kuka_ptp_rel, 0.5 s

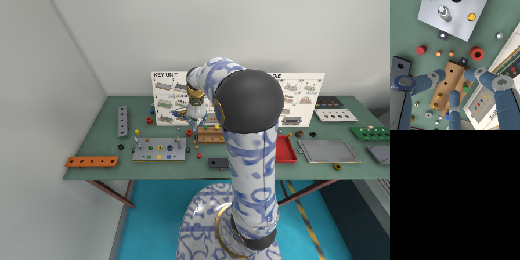R joints -37 19 -20 105 8 58 19, 465 147 144, 0 1 -100, 99 -11 0, 34, tips 0 -25 147, 22 12 147, -21 12 147. Torso joints 520. Base. Camera 15 151 687, 61 0 -79, 0 -100 0

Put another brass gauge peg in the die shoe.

PTP_REL {A1 12.07, A2 0.18, A3 -1.96, A4 5.72, A5 0.86, A6 -5.53, A7 -18.10}
